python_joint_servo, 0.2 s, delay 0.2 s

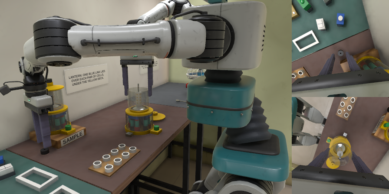R joints 123 9 -115 104 -60 66 156, 373 2 164, 0 0 -100, 97 26 0, 90. L joints 91 43 -105 70 -84 77 -79, 560 328 45, 0 0 -100, 96 -26 0, 47. Torso joints 307. Base. Camera -83 740 367, 48 -84 -25, -87 -49 -2
right.servo_j([2.152, 0.154, -2.010, 1.813, -1.043, 1.156, 2.725])
right.gripper.move(0.090)
left.servo_j([1.592, 0.751, -1.840, 1.222, -1.466, 1.339, -1.381])
left.gripper.move(0.047)
torso.move(0.307)
base.move(0.000, 0.000, 0.000)

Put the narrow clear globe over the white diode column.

right.servo_j([2.134, 0.148, -2.027, 1.816, -1.062, 1.134, 2.732])
right.gripper.move(0.087)
left.servo_j([1.591, 0.750, -1.840, 1.220, -1.466, 1.339, -1.382])
